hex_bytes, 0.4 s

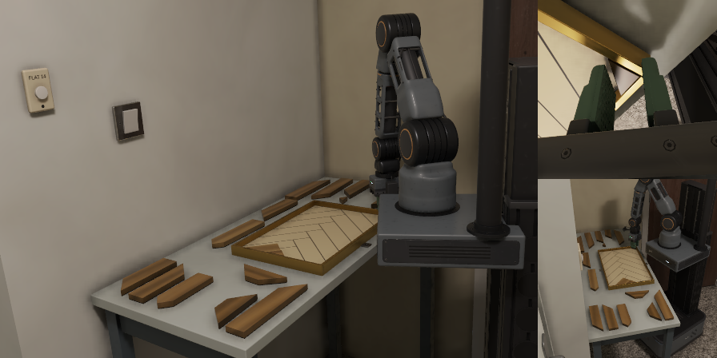R 321 561 1594, 0 100 0, 99 0 15, 27. Base. Camera 602, -2 27 96, 100 7 0

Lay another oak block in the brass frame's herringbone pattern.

8927CC75780880A887ADB800800800
